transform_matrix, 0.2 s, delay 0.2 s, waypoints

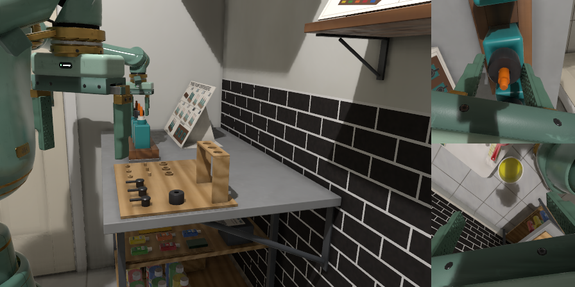R 385 -314 257, -1 0 -100, -94 34 0, 110. L 319 603 163, 1 0 -100, -99 11 -1, 48. Base. Camera 536 -784 375, 6 97 -23, 100 -6 3
right matrix: -0.342 -0.940 -0.006 0.385 -0.940 0.342 -0.004 -0.314 0.006 0.004 -1.000 0.257; gripper: 0.110
left matrix: -0.106 -0.994 0.014 0.319 -0.994 0.106 0.001 0.603 -0.002 -0.013 -1.000 0.163; gripper: 0.048
base: 0.000 0.000 0.000

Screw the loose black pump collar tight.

right matrix: -0.343 -0.939 -0.013 0.385 -0.939 0.343 -0.004 -0.314 0.008 0.011 -1.000 0.257
left matrix: -0.100 -0.995 0.011 0.320 -0.995 0.100 0.000 0.603 -0.001 -0.011 -1.000 0.163; gripper: 0.008
base: 0.000 0.000 -0.001
